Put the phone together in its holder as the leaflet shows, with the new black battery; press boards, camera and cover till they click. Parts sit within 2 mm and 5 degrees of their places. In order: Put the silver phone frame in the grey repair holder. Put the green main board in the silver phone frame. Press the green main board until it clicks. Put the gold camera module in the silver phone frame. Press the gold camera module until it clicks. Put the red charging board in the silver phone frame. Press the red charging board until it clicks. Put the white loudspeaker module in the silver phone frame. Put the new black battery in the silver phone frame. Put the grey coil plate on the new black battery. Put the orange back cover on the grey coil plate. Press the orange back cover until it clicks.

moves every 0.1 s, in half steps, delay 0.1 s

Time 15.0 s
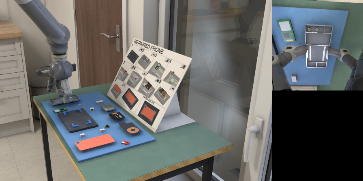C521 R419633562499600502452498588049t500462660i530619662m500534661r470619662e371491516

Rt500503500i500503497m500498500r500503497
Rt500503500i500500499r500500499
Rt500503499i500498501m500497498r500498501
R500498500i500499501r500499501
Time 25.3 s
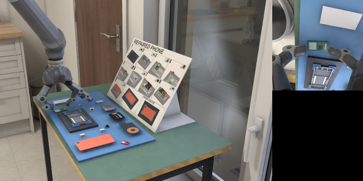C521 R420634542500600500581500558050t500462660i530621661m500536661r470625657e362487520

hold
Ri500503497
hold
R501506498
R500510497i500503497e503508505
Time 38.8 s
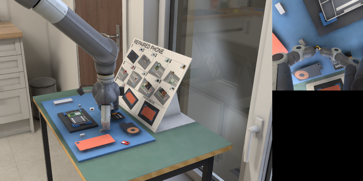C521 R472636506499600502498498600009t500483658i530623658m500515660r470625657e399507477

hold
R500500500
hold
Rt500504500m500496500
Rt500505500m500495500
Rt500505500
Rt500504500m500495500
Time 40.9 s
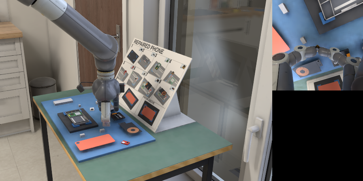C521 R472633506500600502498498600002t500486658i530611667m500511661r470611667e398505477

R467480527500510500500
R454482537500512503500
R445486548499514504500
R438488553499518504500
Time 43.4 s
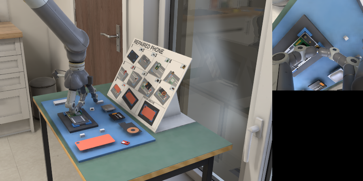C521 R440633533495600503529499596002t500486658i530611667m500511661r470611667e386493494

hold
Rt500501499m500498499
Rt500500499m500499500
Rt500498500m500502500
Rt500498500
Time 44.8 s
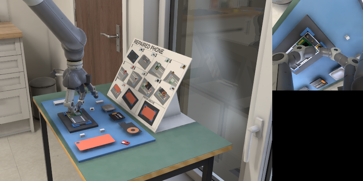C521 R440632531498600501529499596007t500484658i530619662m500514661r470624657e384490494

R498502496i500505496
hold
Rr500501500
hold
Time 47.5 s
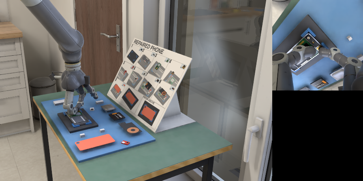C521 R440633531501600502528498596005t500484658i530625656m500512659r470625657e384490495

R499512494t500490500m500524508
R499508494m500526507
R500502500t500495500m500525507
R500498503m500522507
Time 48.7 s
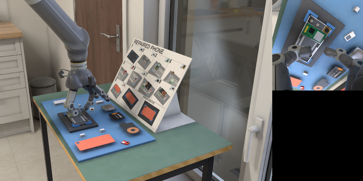C521 R449630521502600501559498580027t500474658i530625656m500525660r470625657e385490492

R571502427501576498500
R570502428500576497500
R571504427500576497500
R571508427501576496500
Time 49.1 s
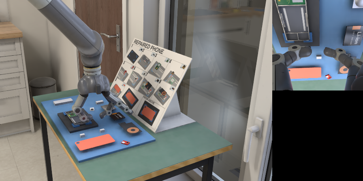C521 R464630505503600501594497533026t500474658i530625656m500524660r470625657e390495489

R571510427501576496500
R567508431500572497500
R562510437498566496500
R552512447498556496500
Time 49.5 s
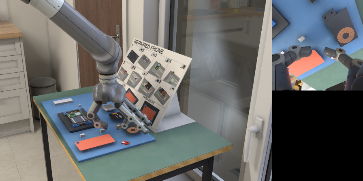C521 R480631489504600499597496476026t500474658i530625656m500524660r470625657e396506487

R540510458500544497500
R529508472500530497500
R518508484498516499500
R509506492498508499500
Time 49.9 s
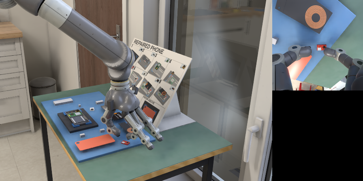C521 R489634479505600497582494444026t500474658i530625656m500524660r470625657e400515485

hold
hold
hold
hold
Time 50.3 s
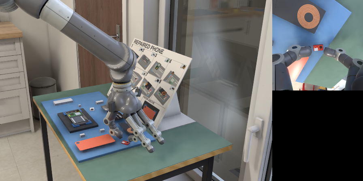C521 R490634478505600496580494441026t500474658i530625656m500524660r470625657e401517485

R501504498
R503510497
R503512497
R503510500
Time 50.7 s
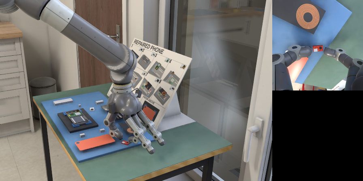C521 R490636478505600496580494441026t500474658i530625656m500524660r470625657e401518485

R502508501
R500506500
hold
hold
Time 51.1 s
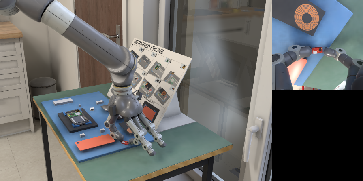C521 R491637478505600496580494441026t500474658i530625656m500524660r470625657e402519485

hold
Rt500507500m500495500
Rt500509500
Rm500495500
Rt500503500m500495500
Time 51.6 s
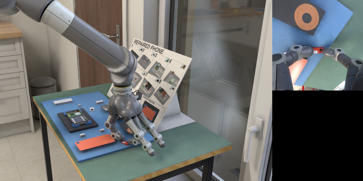C521 R491637478505600496580494441019t500478658i530625656m500521660r470625657e402519485

Rt500498499i500498502m500496498r500499501
Rt500498498i500494505m500495497r500496503
Ri500493506r500494505
R500496500t500502499i500493505m500495498r500494505
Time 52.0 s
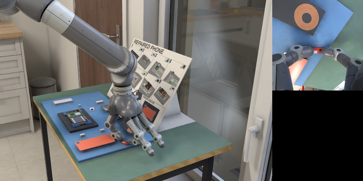C521 R491637478505600496580494441018t500478658i530622659m500520660r470622659e402519485

R500492500i500493505m500496499r500492506
R500488500i500493505m500497499
R500486500
R500488500i500496503r500496503
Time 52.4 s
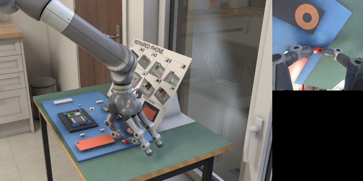C521 R491636478505600496580494441018t500478658i530614665m500519660r470614665e401518485

R500492500
hold
hold
hold
R488494508500490500500
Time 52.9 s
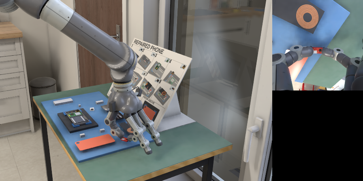C521 R491634478505600496580494441018t500478658i530611667m500519660r470611668e401517485

R476488519500480500500
R459484534500466500500
R442486545500454500500
R428488555499444502500
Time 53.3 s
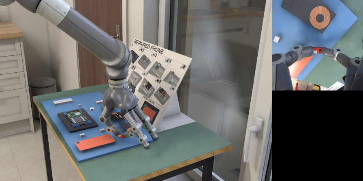C521 R486632482506600497588493454018t500478658i530611668m500519660r470611668e398510486

R421490561499438502500
R420492566500434503500
R419496563499434502500
R426500558499440502500
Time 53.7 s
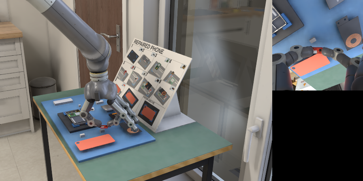C521 R469630495507600500600493499018t500478658i530611668m500519660r470611668e390496489

R433504553500446503500
R447506542500458503500
R462506531500468500500
R473506520500480500500
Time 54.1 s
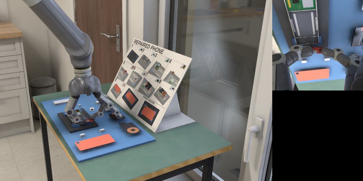C521 R455631506506600502592494539018t500478658i530611668m500519660r470611668e385489489

R484506513500490503500
R493504505500496503500
hold
hold
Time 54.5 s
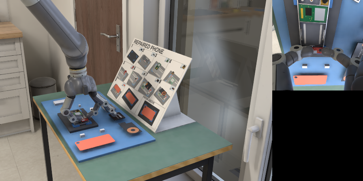C521 R451632510505600502587494549018t500478658i530611668m500519660r470611668e384488490

R501504498
R503510500
R503508500
R503504500
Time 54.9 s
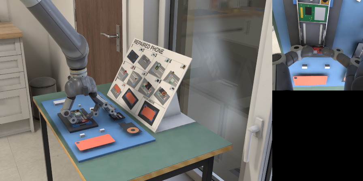C521 R451633509505600502587494549018t500478658i530611668m500519660r470611668e385489490

hold
hold
hold
Rt500501499m500498499
Rt500500499m500500501
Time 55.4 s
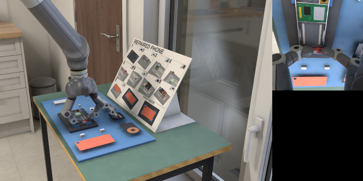C521 R451633510505600502587494549018t500478658i530611668m500519660r470611668e385490490

Rt500498500m500502500
Rt500498500
hold
Rm500502500
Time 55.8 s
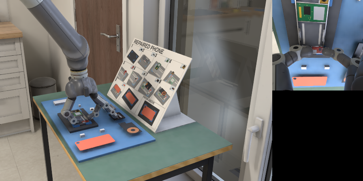C521 R451633509505600502587494549021t500476658i530611668m500521660r470611668e385490490

R500498500
R500494500i500501499r500501499
R506492502i500507495r500507495
R518494507i500510492r500510492
R525498510i500511492r500510492
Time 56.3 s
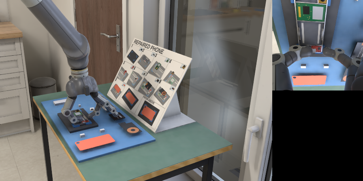C521 R452632510505600502587494549023t500476658i530614665m500522660r470614665e385489490

R524502509i500508494r500507494
R515502504r500505496
R507500501i500501499
Ri500501499
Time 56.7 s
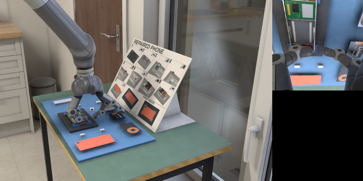C521 R456633511505600502587495549023t500476658i530624658m500522660r470623658e387492491

hold
hold
R499504502
R499508502503500500500
R499510502
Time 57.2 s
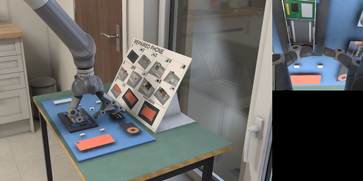C521 R456633511505600502587494549023t500476658i530623659m500522660r470624657e387493491

R500510500
R500512500
R500514500
R503516500
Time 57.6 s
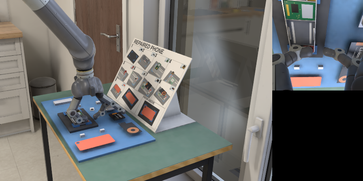C521 R456634512505600503587494548022t500477657i530623659m500522660r470624657e388493490

hold
Rt500499503
Rt500499504
hold
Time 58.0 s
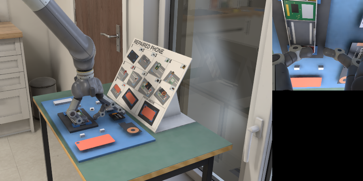C521 R456634511505600503587494548022t500477656i530623659m500522660r470624657e388494490

hold
R502510501t500497505
R502506501
R502502501
R500500500t500497504
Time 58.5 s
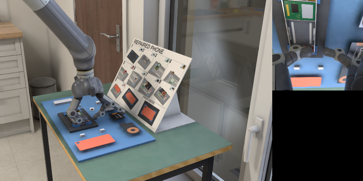C521 R456634512505600503587494548022t500476657i530623659m500522660r470624657e388493490

R500496500t500497503
R500492500500498500500t500497502
R499488507500490500500
R497488519500480500500t500500498
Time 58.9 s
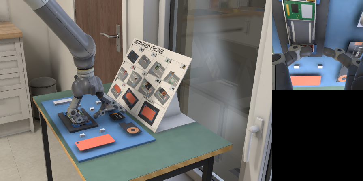C521 R456633512505600503587494549024t500475660i530623659m500522660r470624657e387492490

R496490533499464502500t500501497
R496492546497450500500
R494496557497438500500
R493500565497430503500
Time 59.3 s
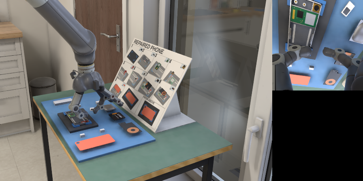C521 R456630519504600503571495570024t500475659i530623659m500522660r470624657e387492490

R494504567497428503500t500501500i500502498
R495506566497430500500
R493508562497434500500
R492510556497442500500i500503497
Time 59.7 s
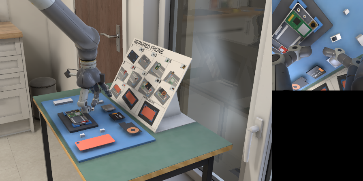C521 R454631533501600502524498597024t500475658i530623659m500522660r470624657e389497493

R496512543498454499500
R497512532500464500500
R498508522500476500500
R498508512500488500500
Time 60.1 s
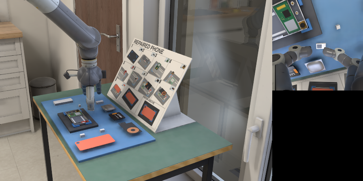C521 R453633542500600500490500599023t500475658i530622659m500522660r470624657e391503497

hold
R499502502
hold
hold
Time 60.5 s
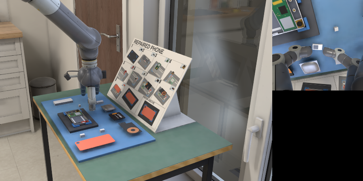C521 R453634544500600500481500598023t500475658i530622659m500522660r470624657e391504497

R500504500
R500508500
R500512500
R500512500
R500508500
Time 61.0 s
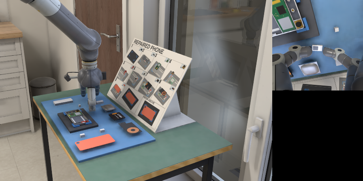C521 R453636545500600500482500598023t500475658i530622659m500522660r470624657e391505498

R500504500
R500502500
hold
hold
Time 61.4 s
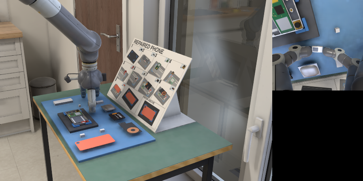C521 R453637545500600500482500598023t500475658i530622659m500522660r470624657e392506498

Rt500504500i500502498m500495500
Rt500505500
Rm500495500
Rt500499499m500499499
Rt500501498i500501499m500496497r500497502
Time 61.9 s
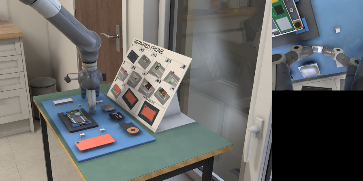C521 R453637545500600501482499598018t500478659i530622660m500519661r470624657e392506498

Ri500499501r500494505
Ri500498502m500496499r500493506
R500498500i500498502r500493505
R500494500i500498502r500493506
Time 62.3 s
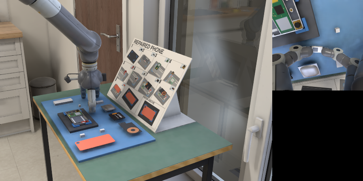C521 R453637545500600500482499598018t500477658i530620661m500519660r470620661e392506498

R500490500i500498502r500494504
R500486500
R500488500r500499500
R500490500r500499501
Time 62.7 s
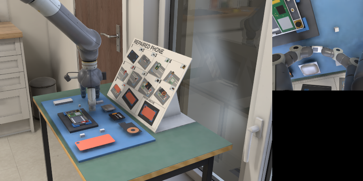C521 R453635545500600501482499598018t500477658i530617664m500519661r470612667e391505498

hold
hold
hold
R498492490498510499500
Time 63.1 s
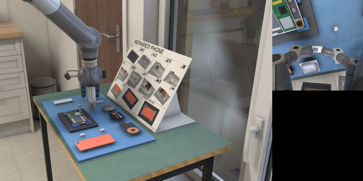C521 R453634545500600501482499598018t500477658i530616665m500519661r470612667e391504497

R495484478500522500500i500501499m500496498r500501499
R492480460500536500500e485466490
R490482443500550500500e482460488
R488484433502562501500r500499500
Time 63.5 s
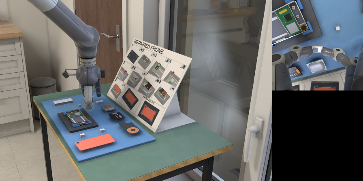C521 R452631540500600500498500600018t500477658i530614666m500519661r470611667e389499496

R486488423502570501500
R485492420499574502500
R485496420499574502500
R488502427500568500500
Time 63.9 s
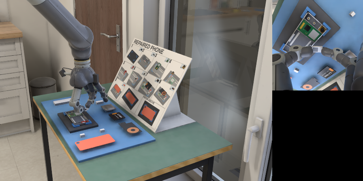C521 R449629524500600501548499588018t500477658i530613667m500519661r470610668e385491492

R488508433500560500500
R489510447499548502500
R492510462499534502500
R495510478500522500500
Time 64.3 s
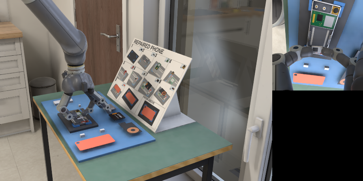C521 R446630510501600501580499560018t500477658i530613667m500519661r470610668e383487489

R496510486500512500500
R498506493500506500500
hold
hold
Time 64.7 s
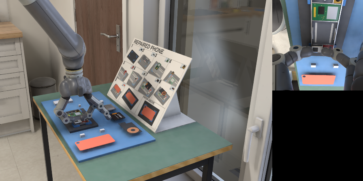C521 R445632506500600501589499546018t500477658i530613667m500519661r470610668e384487489

R500504500
R500508500
R501506498
R500502497
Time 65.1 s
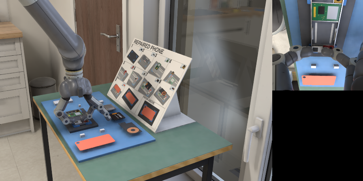C521 R445633506500600501589499546018t500477658i530613667m500519661r470610668e384487489

hold
hold
hold
Rt500501500i500502499m500498499
Rt500501500i500501500m500499500
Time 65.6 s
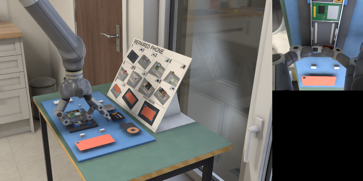C521 R445633505500600501589499547018t500477658i530613667m500519661r470610668e384488489

Rt500498500m500502500
Rt500497500m500503500
hold
Rt500499500i500506495r500507495
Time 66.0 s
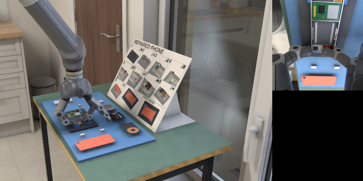C521 R445633505500600501589499547021t500476658i530613667m500520661r470610668e384488489

Rt500501500r500510493
R500496500i500510492r500510493
R500492500m500500499r500508494
R500490500i500509493r500505496
